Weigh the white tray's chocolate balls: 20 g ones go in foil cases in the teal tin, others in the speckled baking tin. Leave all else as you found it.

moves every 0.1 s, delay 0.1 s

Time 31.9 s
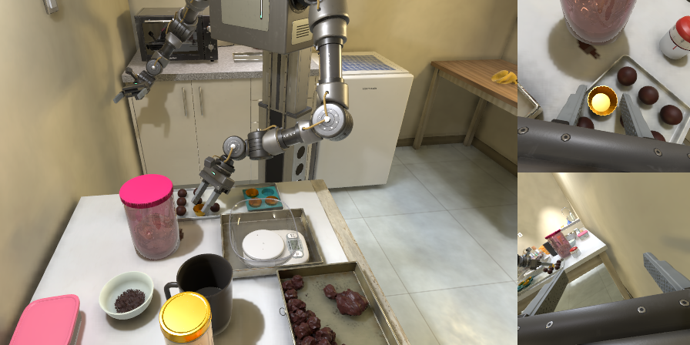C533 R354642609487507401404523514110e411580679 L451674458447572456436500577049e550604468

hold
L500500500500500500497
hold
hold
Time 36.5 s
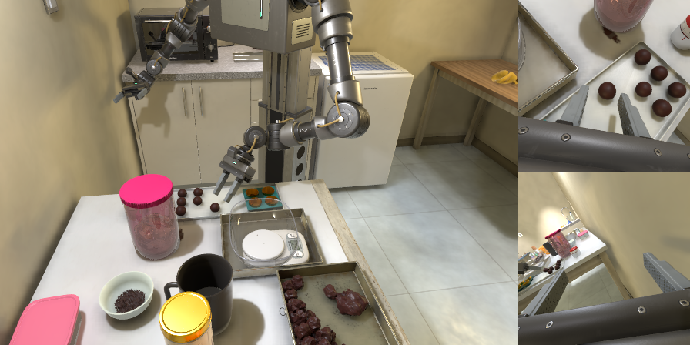C533 R354642609487507401404523514110e411580679 L466668463452573451429500570044e560604469

hold
L500500500
hold
hold
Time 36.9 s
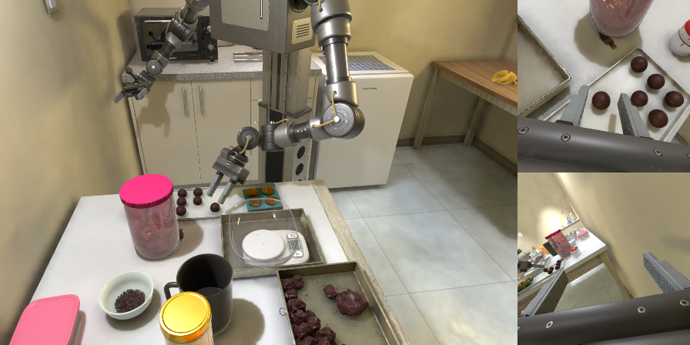C533 R354642609487507401404523514110e411580679 L464668462452573451429500570044e559604469

L499511499
L497520498500499500497
L497523497
L497517498
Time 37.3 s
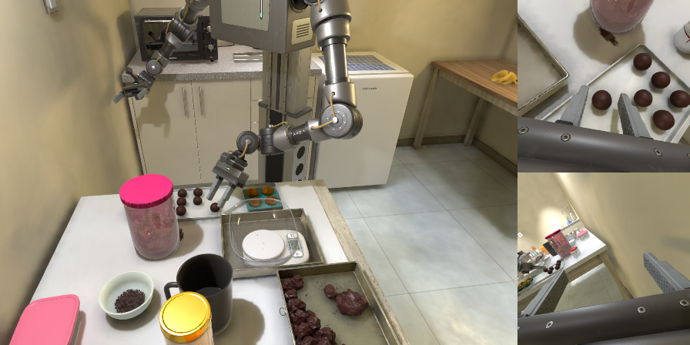C533 R354642610487507401404523514110e411580679 L463673462452573451428500570044e558605470

L499509499
L500504500
hold
L500500500500500500496
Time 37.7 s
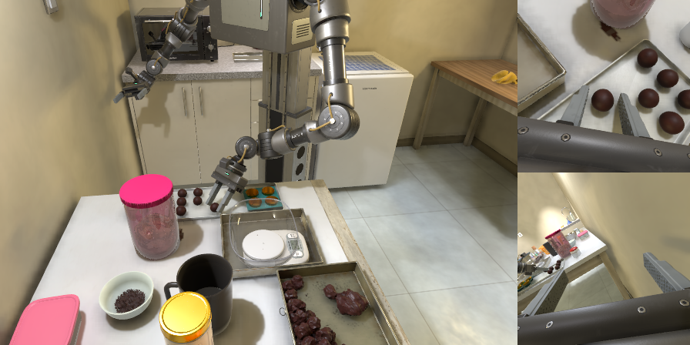C533 R354642609487507401404523514110e411580679 L463676461452573450428500570041e556606472

hold
L500500500500500500497
hold
L500500500500500500497
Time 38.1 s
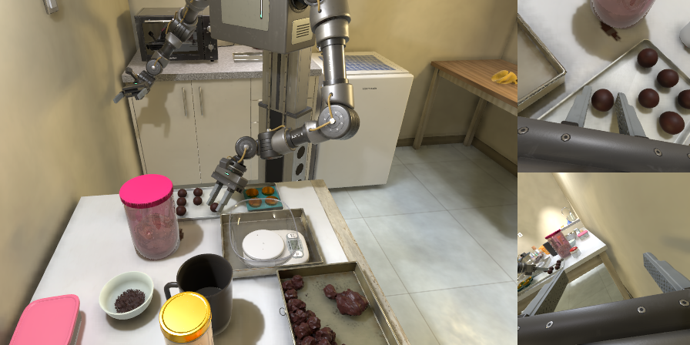C533 R354642609487507401404523514110e411580679 L463676461452573450428500570036e556606472

hold
L500500500500500500497
hold
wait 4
L505485494
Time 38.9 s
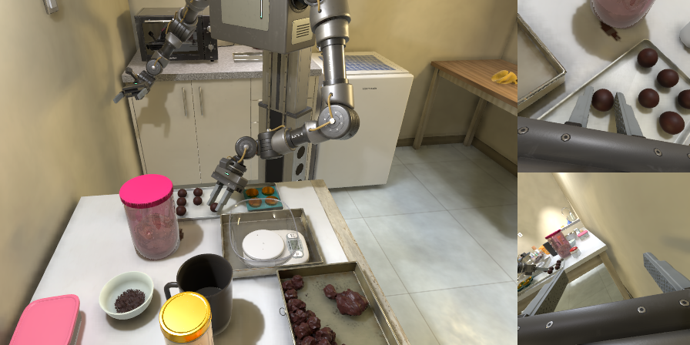C533 R354642609487507401404523514110e411580679 L463676461452573450428500570031e556606472

L510469488501499500500
L515454482500497500500
L518450480500496500500
L521450476500495500500
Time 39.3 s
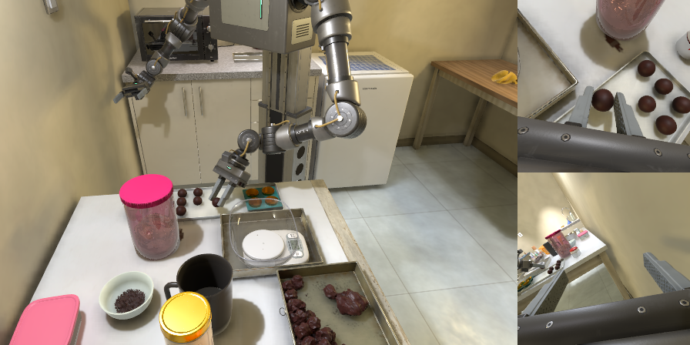C533 R354642609487507401404523514110e411580679 L467664457453573450427500568031e563600465

L525454471501493500500
L531466464501489500500
L536481458501485499500
L539500455500483499500
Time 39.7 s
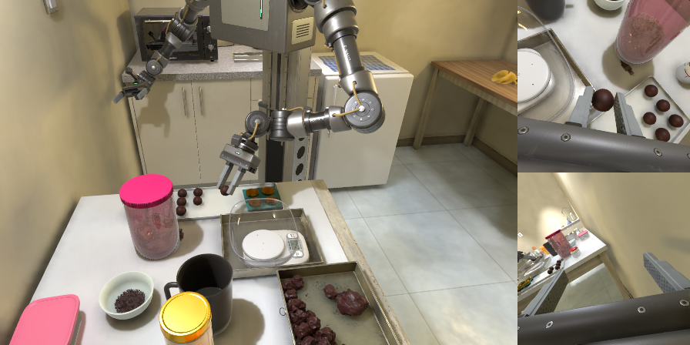C533 R354642610487507401404523514110e411580679 L475650447458573447421499562031e571593460

L540514455500482499500
L538525458501483500500
L535530461501486500500
L531532467501489500500
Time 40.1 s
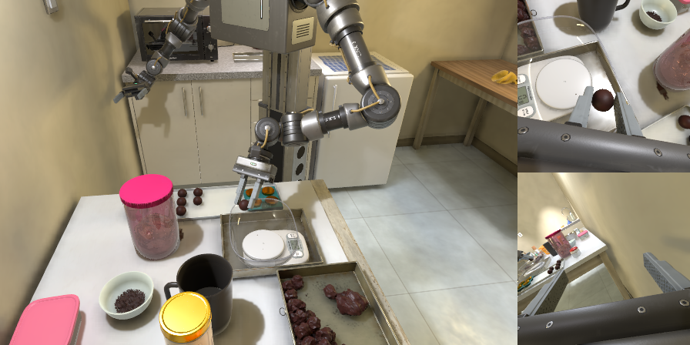C533 R354642609487507401404523514110e411580679 L490653431471574439409500543031e580590461

L525530473500492499500
L518524480500495499500
L512518487500497500500
L507510493
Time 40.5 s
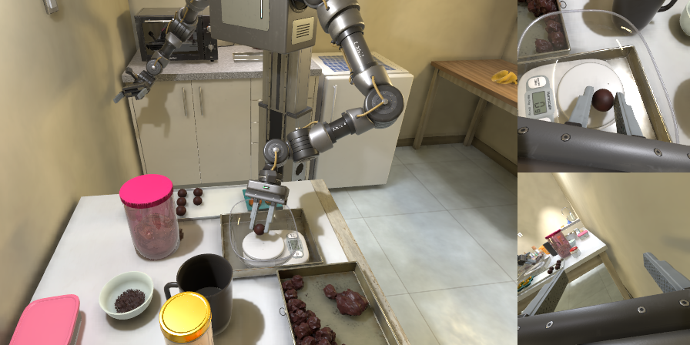C533 R354642609487507401404523514110e411580679 L500664419479575437405500532031e581591463

L503504498500500500509
hold
hold
L499500500
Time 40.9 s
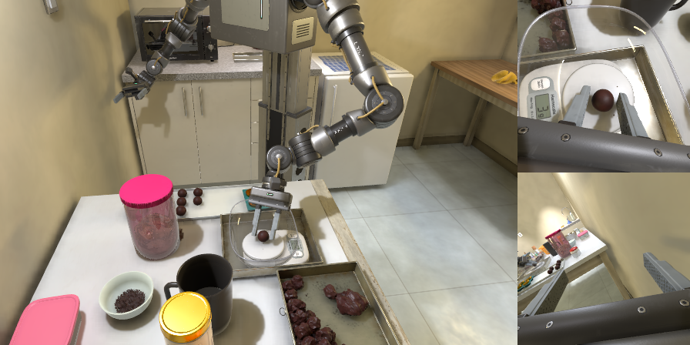C533 R354642609487507401404523514110e411580679 L502667418479575437405500531040e581591463

hold
hold
hold
hold
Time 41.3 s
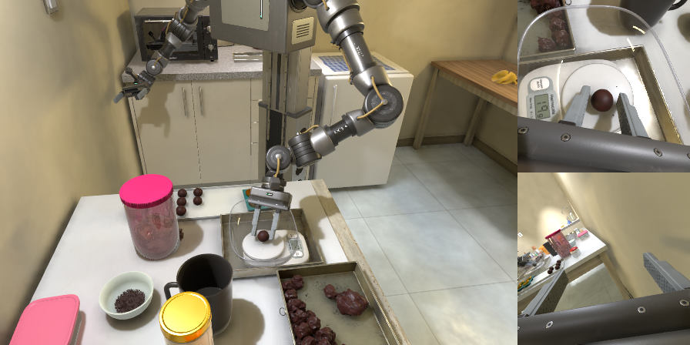C533 R354642609487507401404523514110e411580679 L501667418479575437405500531040e581591463

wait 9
L500500500500500500497
L500500500500500500496
hold
L500500500500500500497
